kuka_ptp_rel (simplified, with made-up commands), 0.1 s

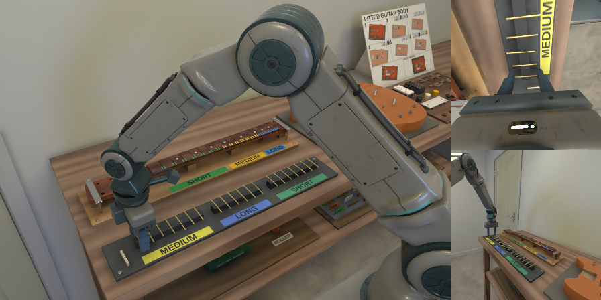R joints -35 41 3 97 -3 41 -51, 490 327 21, 1 0 -100, -100 0 -1, 46. Torso joints 546. Base. Camera -46 468 650, 67 -45 -59, -54 -84 3

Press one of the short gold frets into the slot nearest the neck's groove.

PTP_REL {A1 0.48, A2 -0.59, A3 0.10, A4 -0.48, A5 -0.01, A6 1.09, A7 -0.42}
GRIP(36.4)
